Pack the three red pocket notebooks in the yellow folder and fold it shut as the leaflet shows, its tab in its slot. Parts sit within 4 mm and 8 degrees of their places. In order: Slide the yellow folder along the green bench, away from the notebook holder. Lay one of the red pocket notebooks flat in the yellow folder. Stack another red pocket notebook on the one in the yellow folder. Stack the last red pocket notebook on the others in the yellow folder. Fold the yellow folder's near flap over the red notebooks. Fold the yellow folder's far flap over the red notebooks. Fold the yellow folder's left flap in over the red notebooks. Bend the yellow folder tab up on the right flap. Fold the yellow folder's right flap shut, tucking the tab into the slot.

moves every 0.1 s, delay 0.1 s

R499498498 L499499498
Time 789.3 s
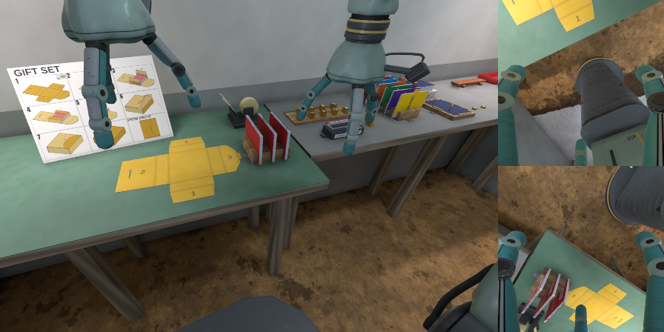C539 R547558351500600500409500459142t500418647i571541647m429541647e598499303 L461539328500600500591500541142t500582647i571459647m429459647e421501274

B503500501
B511500504
R499499500 B523500509
B535501513
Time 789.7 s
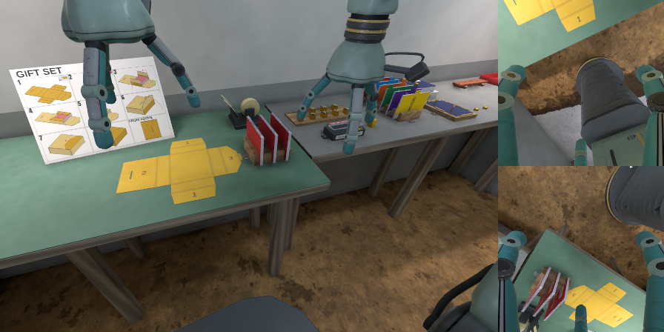C538 R546557352500600500409500459142t500418647i571541647m429541647e598499304 L460538329500600500591500541142t500582647i571459647m429459647e420501275

B544501517
B550501519
B553501520
B553502520
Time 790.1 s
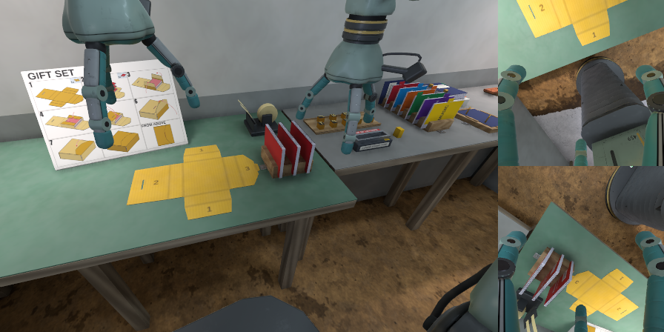C539 R543551353500600499409500458142t500418647i571541647m429541647e596492302 L457532329500600499591500542142t500582647i571459647m429459647e420494272

B550502519
B544501517
B535501514
B525500510
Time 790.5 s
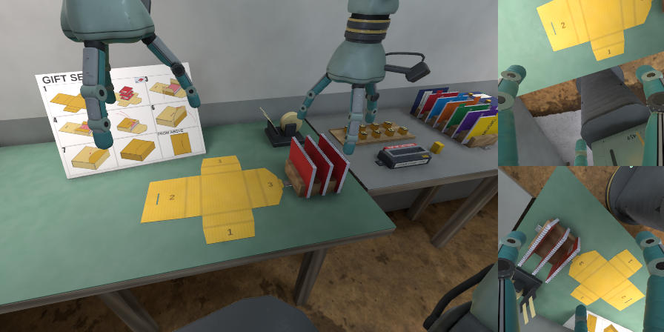C539 R543554353500600500409500459142t500418647i571541647m429541647e596496302 L457535329500600500591500541142t500582647i571459647m429459647e418497273

B513500505
hold
hold
hold
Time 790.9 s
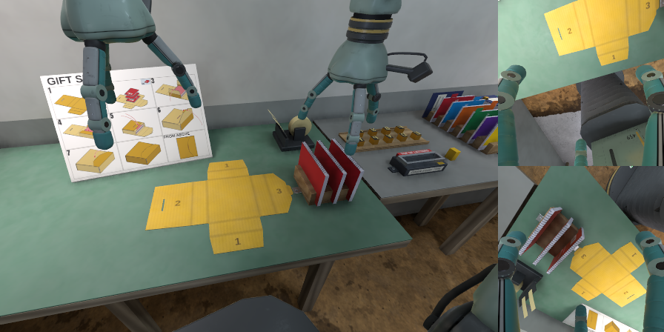C539 R545553355500600500408500460142t500418647i571541647m429541647e597494306 L460534332500600500592500540142t500582647i571459647m429459647e419495277

hold
hold
hold
hold
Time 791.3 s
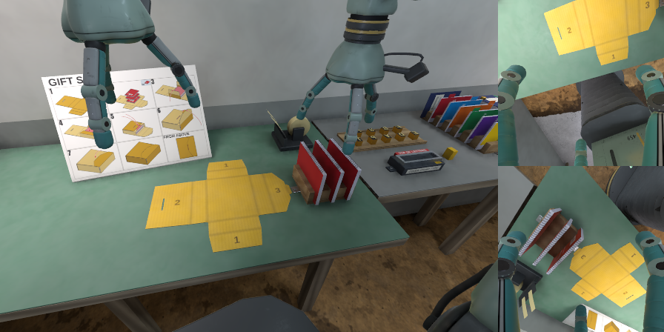C538 R544553357500600499408500460142t500418647i571541647m429541647e596494308 L459534333500600500591500540142t500582647i571459647m429459647e418496279

hold
hold
hold
hold
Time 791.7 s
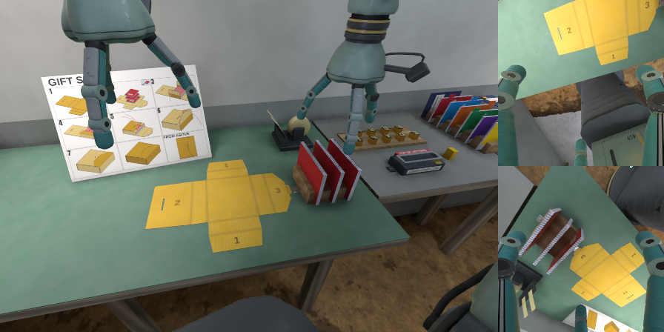C539 R545553356500600500408500460142t500418647i571541647m429541647e596494308 L459534333500600500592500540142t500582647i571459647m429459647e418496279

hold
R499498499 L499498498
R500493498e498495502 L500493498e502495502
R500485498e498487502 L500485497e502487502
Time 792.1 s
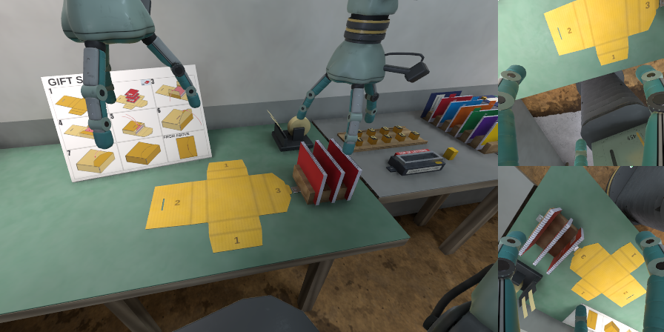C539 R545553356500600500408500460142t500418647i571541647m429541647e596494308 L459534333500600500592500540142t500582647i571459647m429459647e418496279

R500475498e498478501 L500475498e503478501
R499466498e497471501 L500467498e504471500
R499464498e497469501 L499465498e504469501
R499465498e497469501 L499466498e503469501
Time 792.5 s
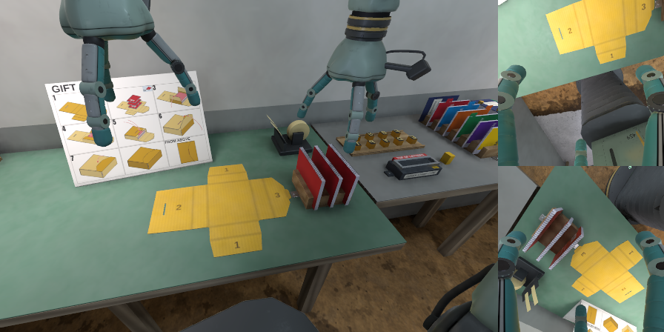C539 R544554350500600500408500460142t500418647i571541647m429541647e596497301 L459535326500600500592500540142t500582647i571459647m429459647e418498272

R500468498e498470502 L499468498e502471502
R500469498e498470502 L499469499e502471502
R500469499e498470502 L500469499e502472502
R499471499e499472503 L500472498e500473503
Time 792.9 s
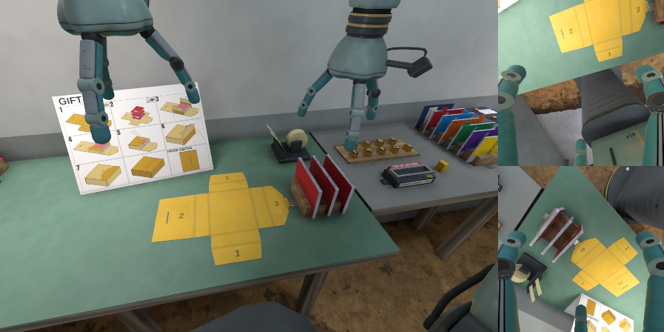C539 R545551351500600500409500459142t500418647i571541647m429541647e596494302 L459532327500600500591500541142t500582647i571459647m429459647e420495272

R499477498e500475505 L500478498e497477504
R499486498
hold
hold
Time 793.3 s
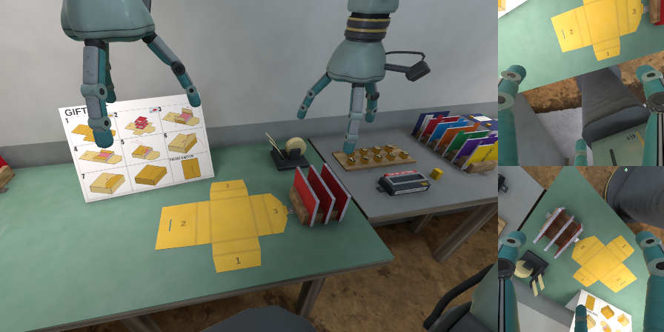C538 R543551350500600500408500460142t500418647i571541647m429541647e594493301 L457532327500600500592500540142t500582647i571459647m429459647e417495273

hold
L499498498
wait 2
Lt500501500
Lt500506497i505497497m495497497
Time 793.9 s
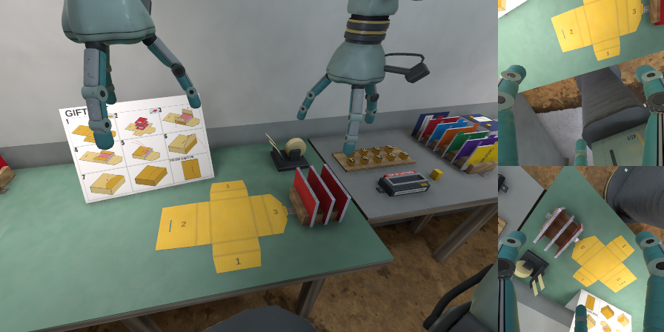C538 R543552350500600500408500460142t500418647i571541647m429541647e594494301 L457533327500600500592500540142t500582647i571459647m429459647e416495273

Lt500516490i514492491m486492491
Lt500522484i521488485m479488485
Lt500522483i520488484m480488484
hold
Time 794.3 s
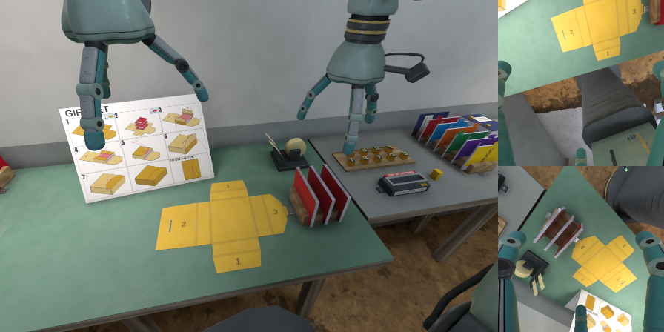C538 R543552350500600500408500460142t500418647i571541647m429541647e594494301 L457533327500600500592500540142t500600635i586450637m414450637e416495273

Lt500505495
Lt500501499
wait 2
R501498498
R504498499501501500500
R508498499
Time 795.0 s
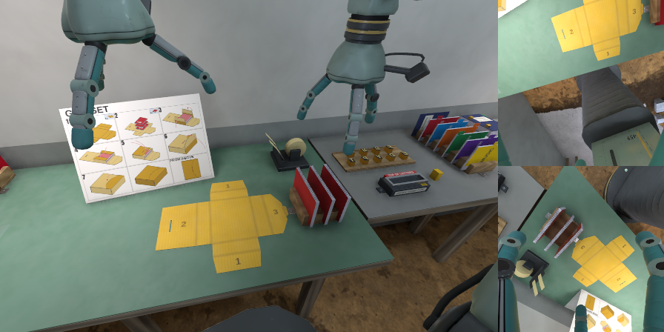C538 R543552350500600500408500460142t500418647i571541647m429541647e594494301 L457533327500600500592500540142t500609627i594445630m406446630e416495273

R513498499502502500500
R518498499502503500500
R523497499503503500500e512502489
R527497498504504500500e515503486
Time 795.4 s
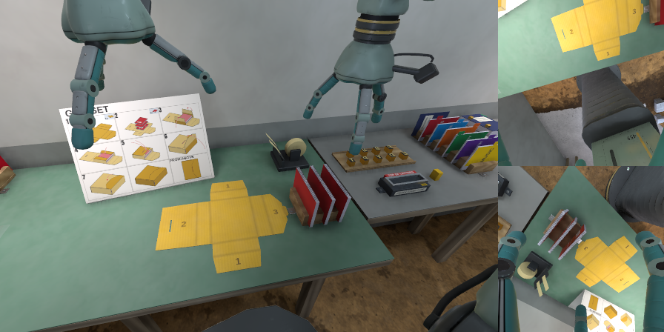C538 R547552350500600501407500462142t500418647i571541647m429541647e597494299 L457533327500600500592500540142t500609627i594445630m406446630e416495273

R532498498504504500500e517504483
R535500497504505500500e520507482
R539502496504505500500e523510481
R541504495504505500500e525513480
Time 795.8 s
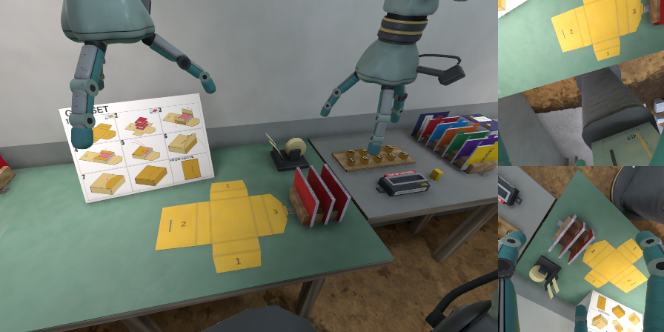C538 R557552350499600505406501467142t500418647i571541647m429541647e602496294 L457533327500600500592500540142t500609627i594445630m406446630e416495273

R542507494504505501500e527516479
R543510493504505501500e528519478
R543513492504505502500e529522478
R541517492504504502500
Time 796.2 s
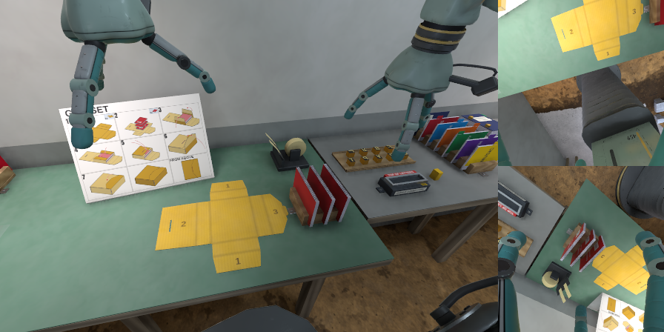C538 R570554349499600510404501472142t500418647i571541647m429541647e611500287 L457533327500600500592500540142t500609627i594445630m406446630e416495274

R538521491503503503500
R535526491503502503500
R530529491502500503500
R525533492502499503500e524541489
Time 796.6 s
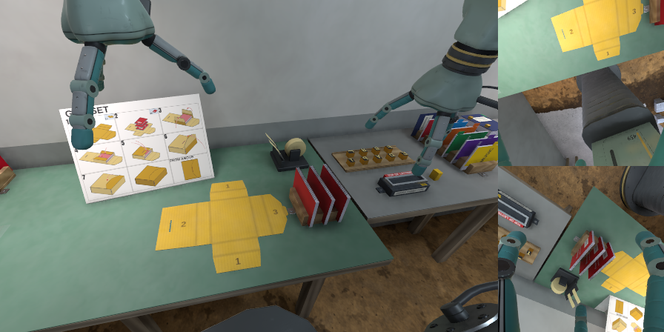C539 R584564347496599514403499476142t500418647i571541647m429541647e623512280 L460536328500600500592500539142t500609627i594445630m406446630e418498275

R518535494502497504500e521543493
R511537496502496504500e520547497
R504538498502494504500e516546502
R497538500502492503500e513546506
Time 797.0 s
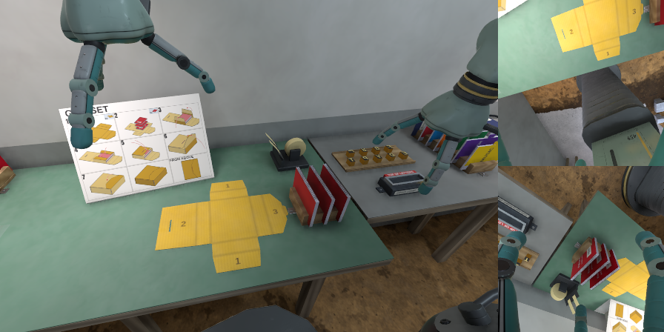C539 R590575346491598516404495473142t500418647i571541647m429541647e630525276 L460536328500600500592500539142t500609627i594445630m406446630e418498275

R490537502503490503500e509546511
R483535504503488502500e506545515
R477532506504487501500e502543520
R471529508505486501500e498538524
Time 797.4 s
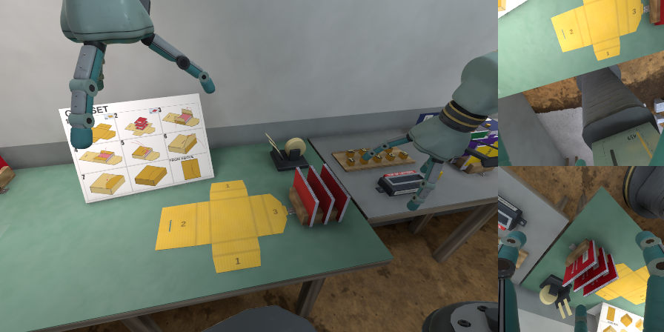C539 R587587347486597517407493463142t500418647i571541647m429541647e633538278 L460536328500600500592500539142t500609627i594445630m406446630e418498275

R467525510505485500500e495535528
R463520511506483499500e493531530
R461515511507483498500e490525532
R460510511508482497500e488519532
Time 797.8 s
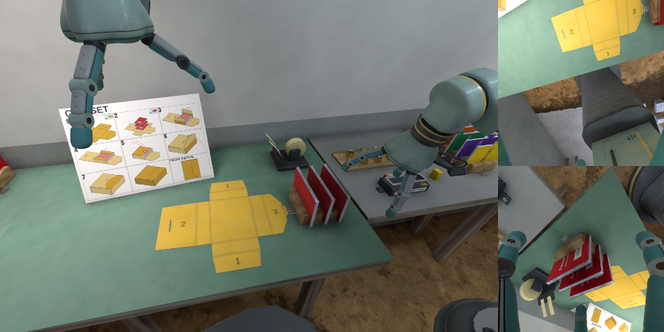C539 R578595351483597520414495448142t500418647i571541647m429541647e633549285 L460536328500600500592500539142t500609627i594445630m406446630e418498275

R460506511509482496500
R460502511509482495500
R461499511510483495500e483506532 Le502501502
R463496511510483494500e482502530
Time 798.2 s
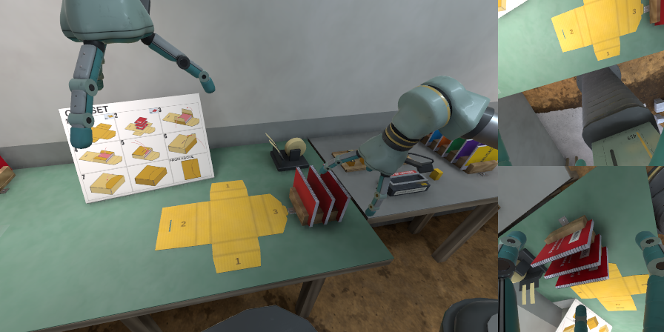C539 R566597355483595525426504433142t500418647i571541647m429541647e629554294 L460536328500600500592500539142t500609627i594445630m406446630e418498275

R465493510511484493500e483495528 Le502501502
R466490510512483492500e482491527
R470488508511485492500e484488523
R474487507511487492500e484486521
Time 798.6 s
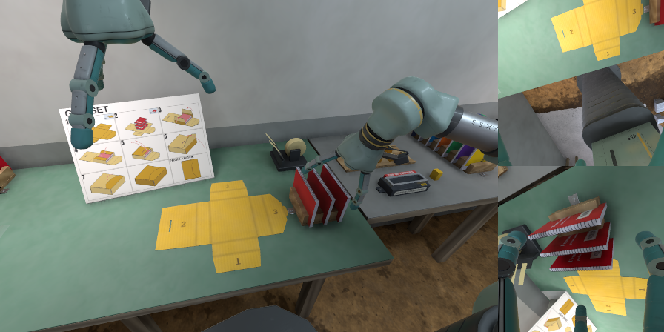C539 R556596358485593532439517423142t500418647i571541647m429541647e624555303 L460536328500600500592500539142t500609627i594445630m406446630e418498275

R478486506510488493500e485486518
R481486506510489493500e487485515
R483486505509490493500e488487514
R485487504508491493500e489485512
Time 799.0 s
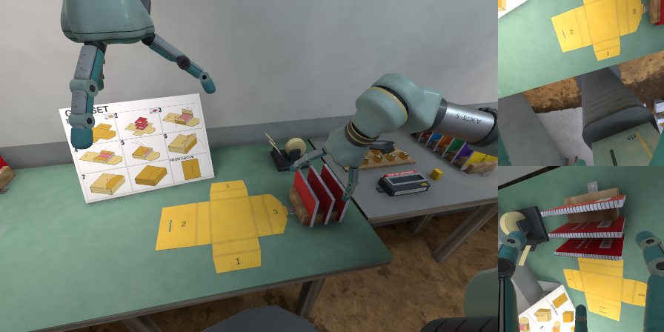C538 R546589361487591540451529418142t500418647i571541647m429541647e618547308 L457533327500600500592500540142t500609627i594445630m406446630e416495273

R487487503508493494500e491488510
R490489503507494495500e490486508
R492490502506495495500
R494491501504496496500
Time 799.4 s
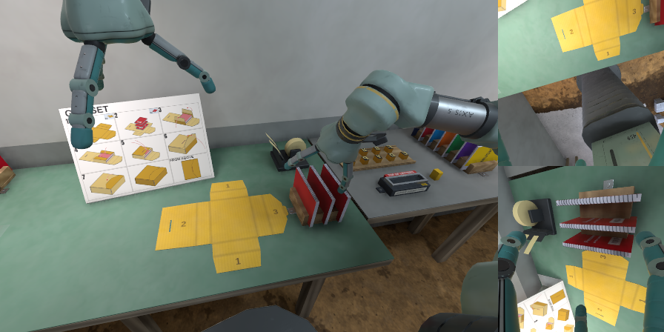C538 R543586362490588546460539417142t500418647i571541647m429541647e615543311 L457533327500600500592500540142t500609627i594445630m406446630e416495273

R496493500503497497500
R497495500502498498500
hold
hold
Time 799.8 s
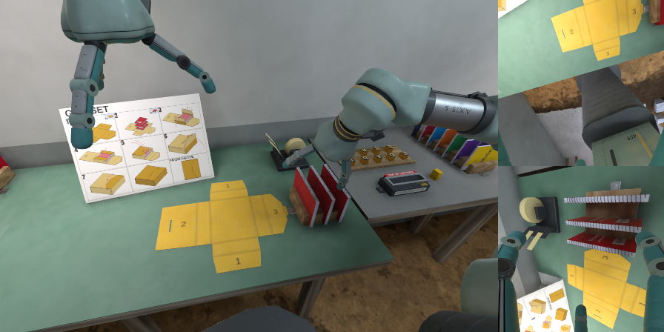C538 R542584363491587549464543417142t500418647i571541647m429541647e613541312 L457533327500600500592500540142t500609627i594445630m406446630e416495273

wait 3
R499497498
R499496497
hold
R499497497
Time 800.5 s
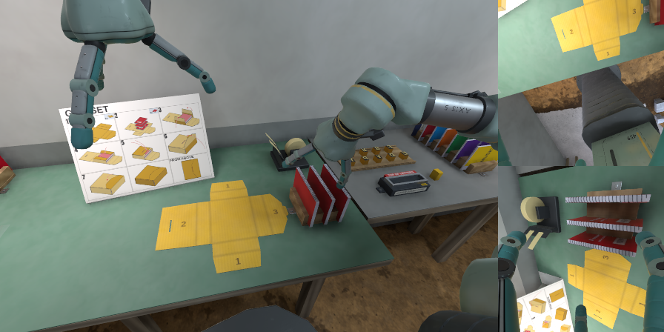C538 R541584363491587549464543417142t500418647i571541647m429541647e613541313 L457533327500600500592500540142t500609627i594445630m406446630e416495273

hold
hold
Rt500502500i499499500m501499500 L503506502500495500500
Rt500510500i492495500m508495500 L507515507500489500500
R500500498t500512500i490494500m510494500 L515531516500479500500
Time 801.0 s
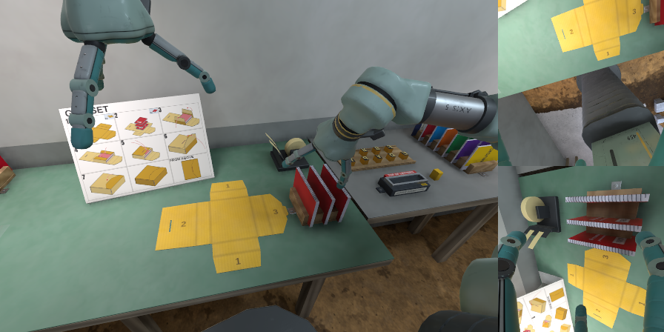C538 R541584363491587549464543417142t500419647i571541647m429541647e613541313 L457533327500600500592500540142t500609627i594445630m406445630e416495274

Rt500511500i491495500m509495500 L522545525500470500500
R500501499t500507499i491495499m509495499 L528557532500461500500
Rt500506500i491495500m509495500 L532564536501456500500
R499500499t500505500i491495500m509495500 L533568538501454500500
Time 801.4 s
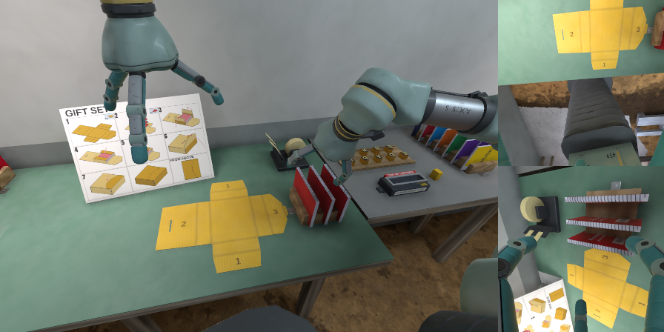C538 R541584363491587549464543417120t500432647i559534647m441534647e613541313 L463545334500600499578501563142t500609627i594445630m406445630e419502281

R499500498t500506500i490494500m510494500 L534569538501453500500
R499500498t500507500i490494500m510494500 L534570538501452500500
R499500498t500508500i490494500m510494500 L534570538501452500500
R500501498t500508500i490494500m510494500 L532570536501455500500
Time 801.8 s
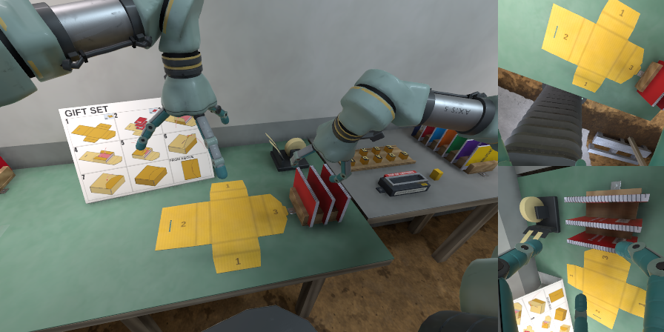C539 R544588363491587549464543417098t500439647i547527647m453527647e616544313 L476568347500600499540501592142t500609627i594445630m406445630e431520293

Rt500508500i490494500m510494500 L529569532501459500500
R500501498t500508500i490494500m510494500 L523567525501467500500
R499500499t500508500i489494500m511494500 L516566517501477500500
R499500499t500511500i489494500m511494500 L509564509501486500500
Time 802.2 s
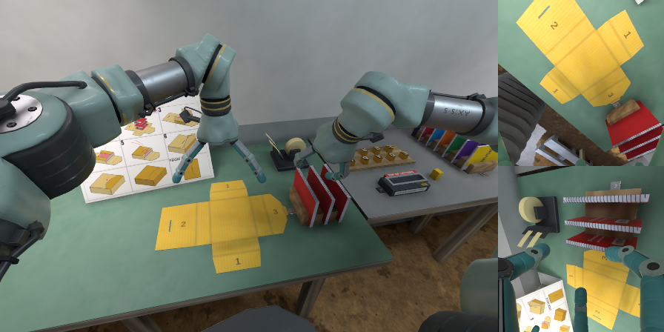C539 R544588363491587549464543417074t500449647i536521647m464521647e616544312 L485590357500600499496501600142t500609627i594445630m406445630e445536300

R498500499t500512500i489494500m511494500 L503563503e506547506
R499501498t500512500i495497500m505497500 L501562499e501548504
R499502498t500512500i495497500m505497500 L500562498e502546503
R500505498t500512500 L500560497
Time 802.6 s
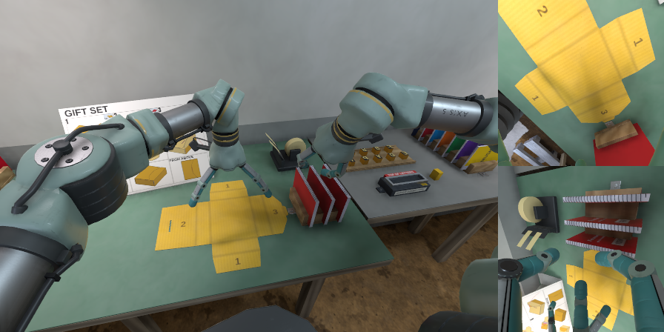C539 R544589363491587549464543417047t500462647i525514647m475514647e615544313 L488610360500600500484500599142t500609627i594445630m406445630e447549302

R500508498t500507498i489494496m511494496 L500556498
R500510498t500503500i499499500m501499500 L500545498
R499512498t500506498i493496497m507496497 L499533498
R499513498t500514495i486492493m514492493 L499520498
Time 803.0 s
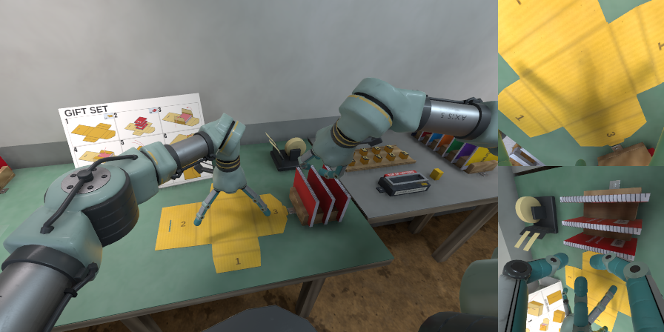C539 R544591363491587549464543417030t500473646i518510645m482510645e616545313 L488627360500600500484500599142t500609627i594445630m406445630e448561302

R499513499t500501500i500501500m500501500
R499510499t500497502i507504503m493504503
R500507499
hold
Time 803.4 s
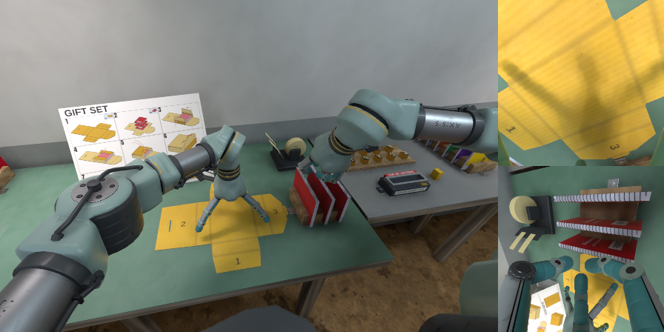C539 R544595363491587549464543417022t500478645i515509644m485509644e616547313 L488633360500600500484500599142t500609627i594445630m406445630e448564302

hold
hold
R499499498
hold
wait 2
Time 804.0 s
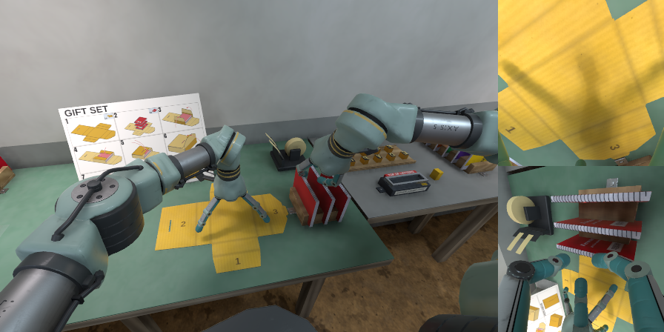C539 R544597363491587549464543417033t500475647i521512647m479512647e616547313 L488633360500600500484500599142t500609627i594445630m406445630e448564302

hold
L499497497
L498497496
hold
L499497496
hold
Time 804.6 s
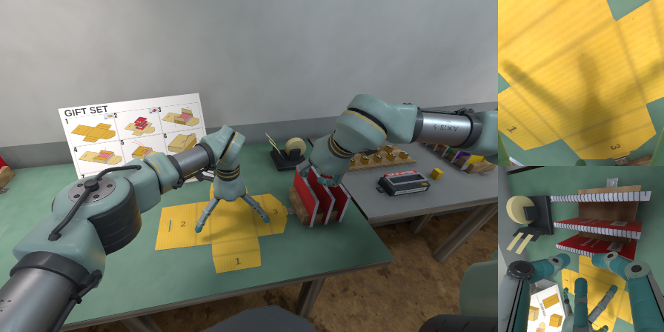C539 R544597363491587549464543417033t500475647i521512647m479512647e616547313 L488632360500600500484500599142t500609627i594445630m406445630e447564302

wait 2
L499499498
L499502498
L499506498
R500500499 L500513498
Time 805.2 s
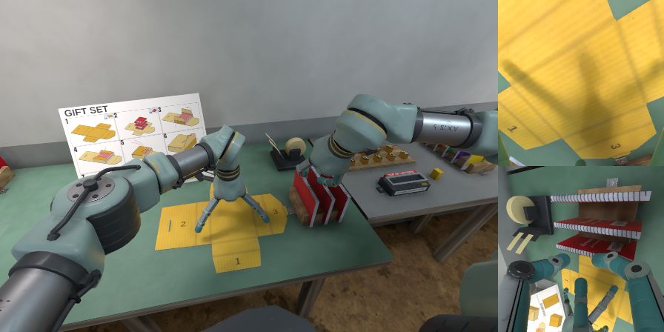C539 R544597363491587549464543417033t500475647i521512647m479512647e616547313 L488632360500600500484500599142t500609627i594445630m406445630e447564302

R500504498 L500517498
R500513498 L500519498
R500522498 L500517498
R500531498e501509501 L499512496
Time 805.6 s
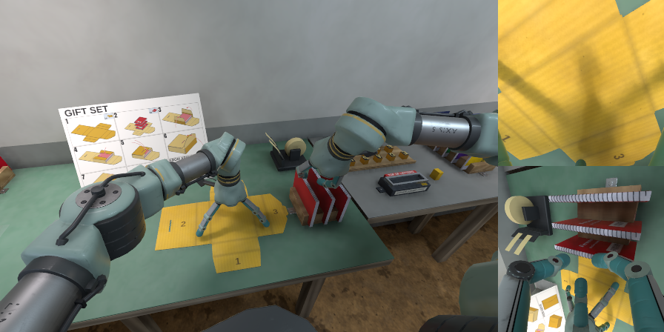C539 R544599363491587549464543417033t500475647i521512647m479512647e616548313 L488638360500600500484500599142t500609627i594445630m406445630e448567302

R499535498t500504500i496498500m504498500e498509503 L498508492
R499534498t500505500e498508503 L495503485
R499529498t500505500i495497500m505497500 L493502477
R499521498t500505500i495497500m505497500 L490501468500499500500i502499499m498499499
